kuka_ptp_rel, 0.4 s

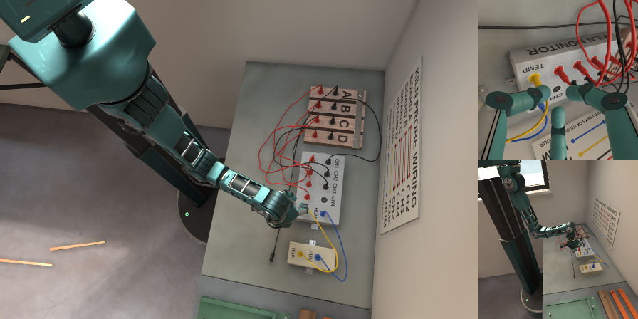R joints -12 6 101 -5 -104 -80, 413 148 138, 3 58 -81, -6 81 58, 23, tips 0 -20 152, 17 10 152, -17 10 153. Torso joints 825. Base. Camera 550 -42 1247, -33 15 -93, 70 70 -14

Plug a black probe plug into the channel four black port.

PTP_REL {A1 -9.59, A2 -2.79, A3 4.54, A4 -24.41, A5 0.66, A6 -3.28}
GRIP(22.7)
